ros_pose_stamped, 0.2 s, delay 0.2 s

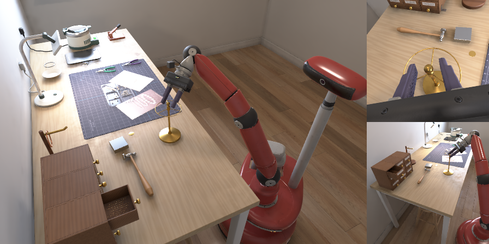R 187 -467 185, 74 -19 -64, -25 -97 1, 40. Camera 970 -105 822, -71 -27 -65, -35 94 -1
pose: {position: {x: 0.1869, y: -0.4667, z: 0.1849}, orientation: {x: 0.899, y: -0.112, z: 0.419, w: 0.056}}
gripper: {position: 0.0401}

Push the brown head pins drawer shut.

pose: {position: {x: 0.2133, y: -0.4664, z: 0.1965}, orientation: {x: 0.892, y: -0.123, z: 0.430, w: 0.064}}
